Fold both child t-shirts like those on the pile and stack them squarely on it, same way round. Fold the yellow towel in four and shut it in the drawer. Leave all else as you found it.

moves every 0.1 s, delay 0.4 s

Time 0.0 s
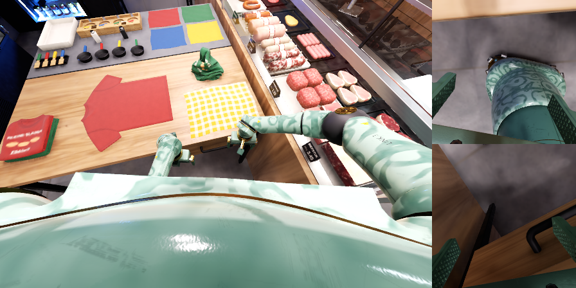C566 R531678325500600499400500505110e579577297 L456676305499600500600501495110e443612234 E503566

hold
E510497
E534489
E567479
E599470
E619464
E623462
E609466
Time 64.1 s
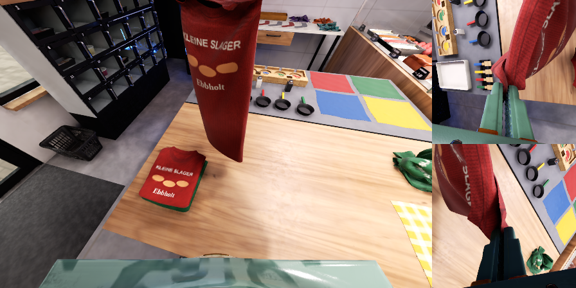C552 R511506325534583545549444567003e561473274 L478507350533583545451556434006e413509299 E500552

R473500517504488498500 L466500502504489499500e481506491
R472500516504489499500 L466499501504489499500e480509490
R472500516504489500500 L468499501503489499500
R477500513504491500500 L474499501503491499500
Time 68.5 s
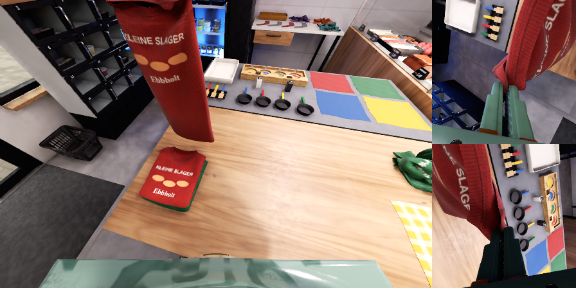C552 R485508341516579559520439577003e542481282 L445508351515579559480561423005e392512288 E500552

R497506493488500504500 L496505493488500503500
R497507492488499503500 L496506493488500503500
R496506492488499503500 L497506492488500503500
R497506493488500503500 L497505492488500503500e509483495
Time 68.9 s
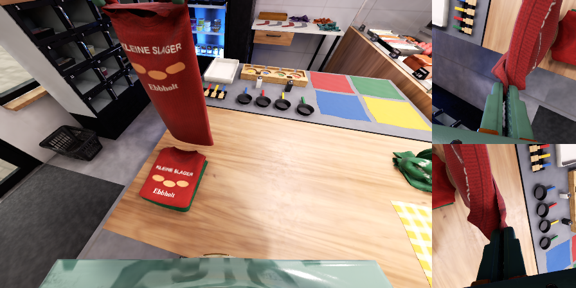C552 R484511338512590542522456587003e539483283 L444511348511590542478544413005e395507287 E500552

R498505494490500502500 L498504495492500502500e507478490
R498503496493500502500 L498501498496500501500e505479487
R499501497 Le503486491
R500500498499500500500 L499499499
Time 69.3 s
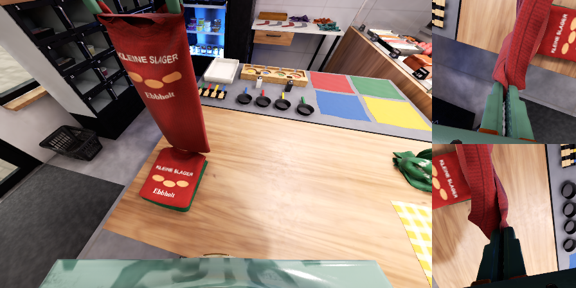C552 R482514335506597525524475594003e536486284 L442514345507597525476525406005e398502287 E500552

hold
hold
hold
hold
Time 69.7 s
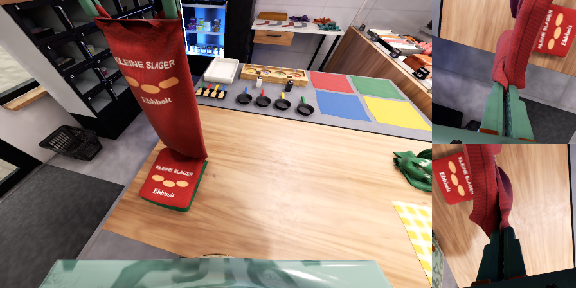C552 R481515333503599514524486596003e533488285 L441515344504599516476517404005e400494283 E500552

R502499499
hold
hold
hold
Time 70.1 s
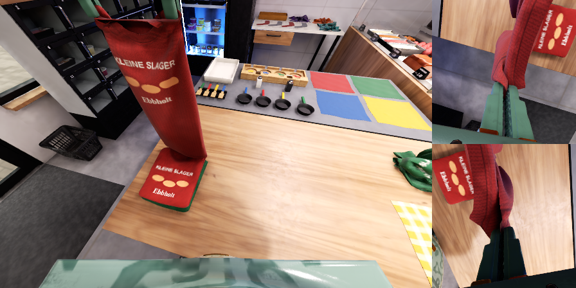C552 R481515333504599513524486596003e533488285 L441515344504599516476517404005e400494282 E500552

hold
hold
hold
hold
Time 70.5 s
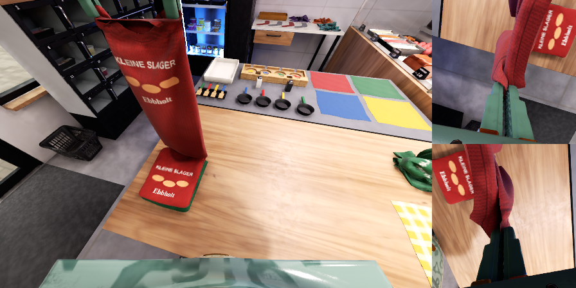C552 R481515333503599514524486596003e533488285 L441515344504599516476517404005e400494282 E500552

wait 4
R505498500502502499500 L505499501502501500500
R510496500505504498500 L512498503504503499500
R517495499508506498500 L520496506506505499500
R522494498509507497500 L526495508508508498500
R525495496509509497500 L530495508509509497500
R526495493508510497500e528491498 L530496508508510497500
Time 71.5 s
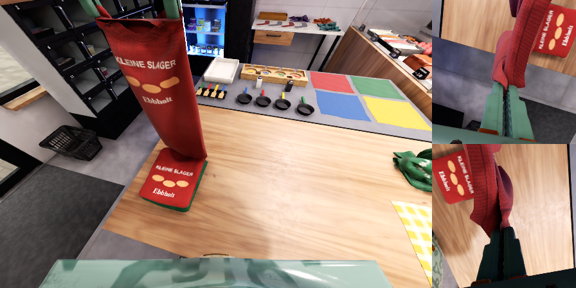C552 R482515333504599515525485595003e534487285 L442515344505598517475518405005e400494283 E500552

R525496491507511496500 L531496507508511497500
R525497490506512496500 L533496506507511496500
R525497488506512496500 L533497504506512496500
R525498487505512497500 L533498502506512497500
